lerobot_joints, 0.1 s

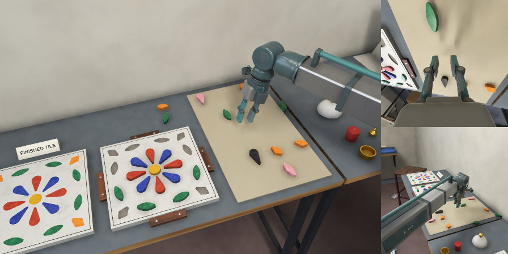R joints -21 93 103 106 11 -86 33, 685 288 62, 5 22 -97, -20 -95 -22, 27. Torso joints 557. Base. Camera 69 776 780, 65 -30 -70, -46 -89 -4
{"j1.pos": -20.9, "j2.pos": 93.1, "j3.pos": 103.5, "j4.pos": 106.3, "j5.pos": 10.9, "j6.pos": -86.2, "j7.pos": 32.8, "grip.pos": 28, "t1.pos": 556.9, "forward.pos": 0.0, "left.pos": 0.0, "turn_left.pos": 0.0}

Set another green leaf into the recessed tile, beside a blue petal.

{"j1.pos": -14.1, "j2.pos": 93.1, "j3.pos": 93.7, "j4.pos": 96.5, "j5.pos": 12.8, "j6.pos": -86.2, "j7.pos": 28.4, "grip.pos": 28, "t1.pos": 556.9, "forward.pos": 0.0, "left.pos": 0.0, "turn_left.pos": 0.0}
